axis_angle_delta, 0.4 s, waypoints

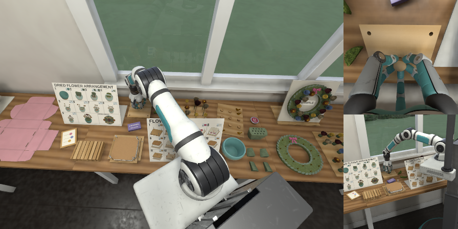R 736 -8 51, -1 0 -100, 100 5 -1, 24, tips 0 -22 146, 19 -5 146, 10 15 146, -12 16 146, -21 -6 146. Base. Camera 7 150 942, 49 -30 -82, -52 -86 0

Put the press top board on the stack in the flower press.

position: -5.7 3.6 7.1; rotation: -0.59 0.52 0.62 5.9; gripper: 0.8; thumb: 0.0 2.5 -1.6; index: -3.4 1.0 -2.6; middle: -1.9 -2.8 -2.5; ring: 2.0 -2.7 -2.4; little: 3.4 0.9 -2.4
base: 0.0 0.0 0.0
